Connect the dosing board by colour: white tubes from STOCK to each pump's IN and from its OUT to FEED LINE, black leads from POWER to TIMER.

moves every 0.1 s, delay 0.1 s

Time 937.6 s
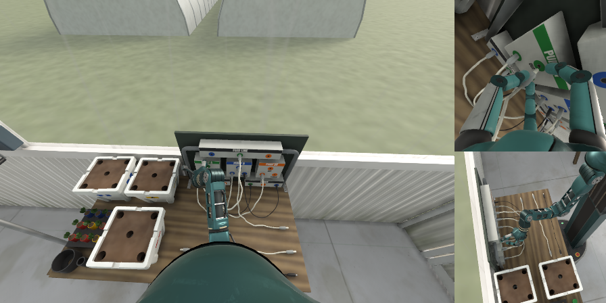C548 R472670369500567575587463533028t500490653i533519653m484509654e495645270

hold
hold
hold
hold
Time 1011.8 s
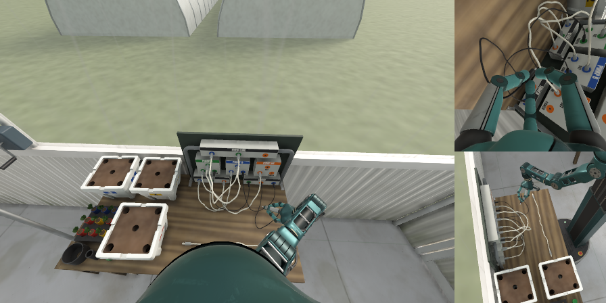C548 R553697332444565551495436576012t500489654i517510652m488507652e535635274

R505487514500518503500
R505486514500518503500
R505486514500518503500
R505486514500518503500
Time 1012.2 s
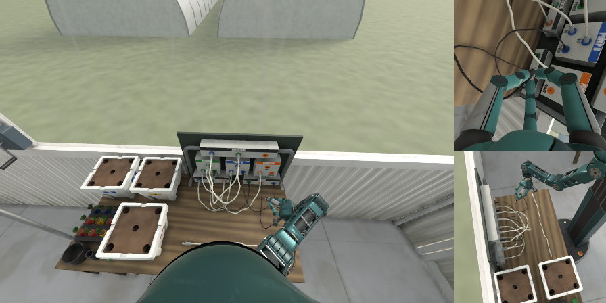C548 R556691338458563565519436574012t500489654i517510652m488507652e533637272

R504485514500518503500
R504485514500518503500
R505484514500518504500
R505483514500518504500
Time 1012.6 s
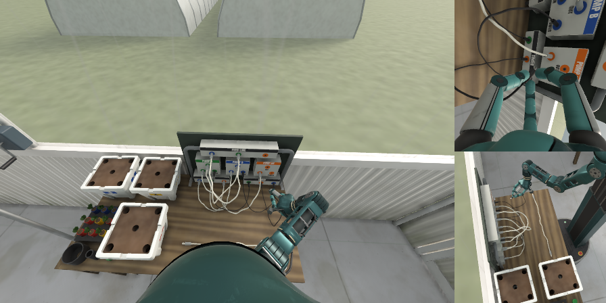C548 R558684345475562574542438566012t500489654i517510652m488507652e531638271

R505483514500518504500
R504483514500517505500
R504483514500517505500
R504483514501518504500
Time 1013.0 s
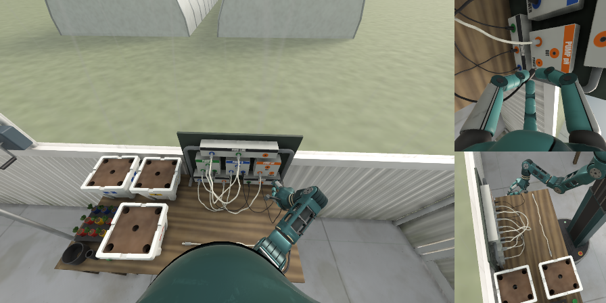C548 R561677351491561579562442552012t500489654i517510652m488507652e529639271

R504483514501517504500
R503485512501514504500
R503488509501511503500
R502494504500506502500
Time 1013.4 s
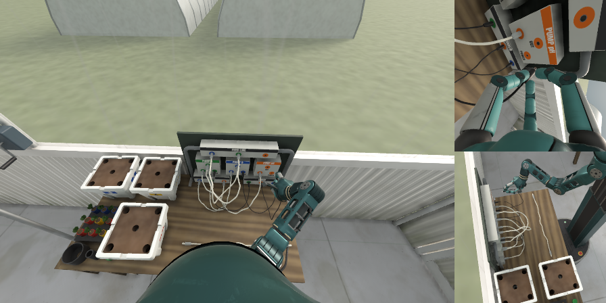C548 R563670357507561579576445535012t500489654i517510652m488507652e527639272

R500498501500502501500
hold
R500500500
hold
R500505500e500505500
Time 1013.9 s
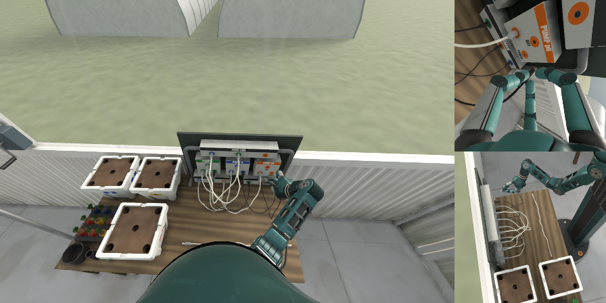C548 R563669358509561579578446533012t500489654i517510652m488507652e527639272

R500513500e500513500
R500520500e500519500
R500525500e499521499
R500524500e499521499
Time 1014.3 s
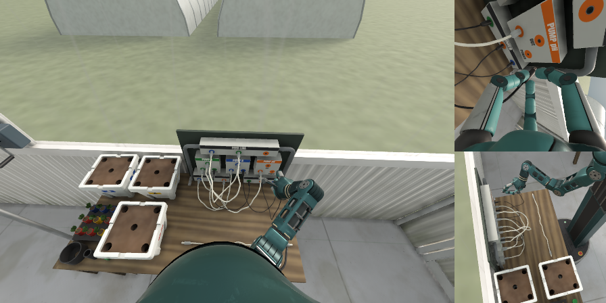C548 R563669358509561579578446533012t500489654i517510652m488507652e527639272

R500521500e500521500
R500519500e500521500
R500515500e500520501
Re500512501
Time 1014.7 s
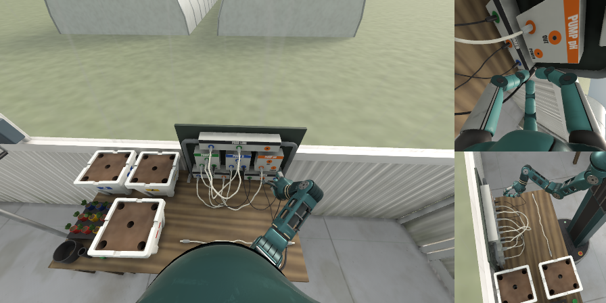C548 R563670358509561579578446533012t500489654i517510652m488507652e527639272

R500501500
hold
hold
hold
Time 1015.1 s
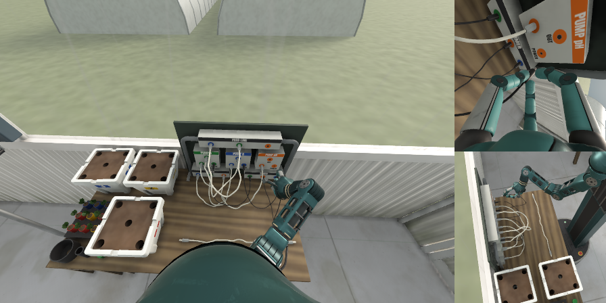C548 R563669358509561579578446533012t500489654i517510652m488507652e527639272

R500504509500501500500
R500508518500502500500
R500512525
R500515528500501500500
